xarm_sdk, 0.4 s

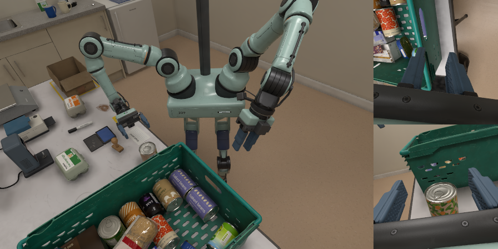R 242 -292 166, 78 63 -1, 63 -78 0, 94. L 429 130 278, 22 -35 -91, -33 85 -41, 33. Camera 916 43 842, -72 -12 -69, -8 99 -9
right.set_servo_cartesian([242.1, -292.3, 166.0, -156.9, -89.4, 15.9])
right.set_gripper_position(850)
left.set_servo_cartesian([429.1, 130.4, 277.9, -155.8, 4.1, -156.7])
left.set_gripper_position(302)

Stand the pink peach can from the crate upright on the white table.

right.set_servo_cartesian([237.4, -295.8, 186.9, -200.5, -89.9, 59.5])
left.set_servo_cartesian([429.1, 130.2, 277.9, -155.8, 4.1, -156.7])
